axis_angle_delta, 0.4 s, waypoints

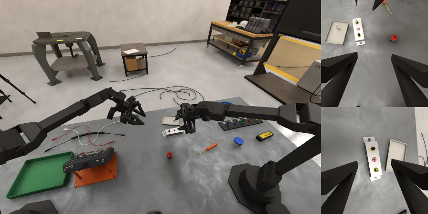R 375 -190 138, 40 29 -87, 91 -4 40, 50. L 377 -3 204, -10 -61 -79, -98 18 -2, 50. Camera -77 -14 676, 74 -13 -66, -17 -99 0

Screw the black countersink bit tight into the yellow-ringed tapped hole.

right position: -0.8 -0.8 1.2; rotation: 0.42 -0.74 0.53 6.8
left rotation: 0.70 0.71 0.04 0.1
